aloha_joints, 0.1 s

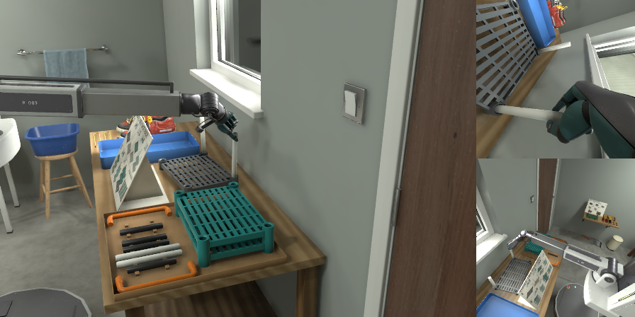R joints 3 85 295 48 -59 -120, 930 78 208, 60 1 -80, 1 100 2, 0, tips 15 35 122, 15 66 122, 7 33 77, -8 29 70, -17 31 62. Torso joints 702. Base. Camera 618 -1507 738, 19 91 -36, 98 -21 -2
[0.048, 1.484, 0.295, 0.830, -1.038, -2.099, 0.00, 0.015, 0.035, 0.122, 0.015, 0.066, 0.122, 0.007, 0.033, 0.077, -0.008, 0.029, 0.070, -0.017, 0.031, 0.062, 0.702, 0.000, 0.000, 0.000]

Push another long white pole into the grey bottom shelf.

[0.048, 1.481, 0.296, 0.831, -1.036, -2.102, 0.00, 0.014, 0.040, 0.121, 0.016, 0.060, 0.122, 0.007, 0.033, 0.078, -0.008, 0.029, 0.069, -0.017, 0.031, 0.064, 0.702, 0.000, 0.000, 0.000]
